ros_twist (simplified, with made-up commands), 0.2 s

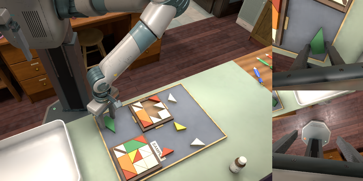R 361 23 319, 0 0 -100, 0 -100 0, 128. L 455 343 34, 0 0 -100, 79 -61 0, 53. Base. Camera 923 447 776, -65 3 -76, 4 100 0

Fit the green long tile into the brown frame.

right_twist: {linear: {x: 0.000, y: 0.000, z: 0.000}, angular: {x: 0.00, y: 0.00, z: 0.00}}
right_gripper: {position: 0.128}
left_twist: {linear: {x: 0.000, y: 0.005, z: -0.006}, angular: {x: 0.00, y: 0.00, z: 0.00}}
left_gripper: {position: 0.053}
cmd_vel: {linear: {x: 0.000, y: 0.000}, angular: {z: 0.00}}
